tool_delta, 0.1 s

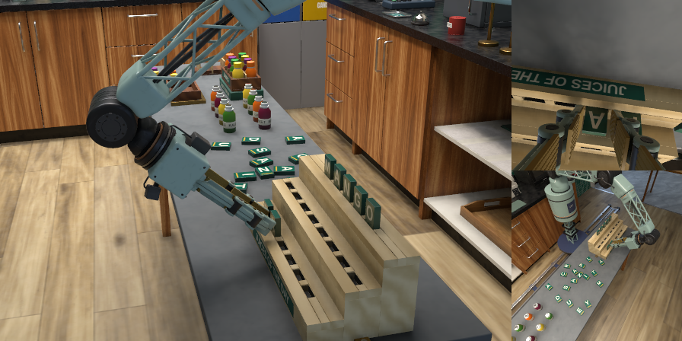R -5 560 1097, 73 67 17, -23 1 97, 40. Camera 642, -1 39 92, 100 2 0

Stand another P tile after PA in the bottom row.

R506511472497503501500
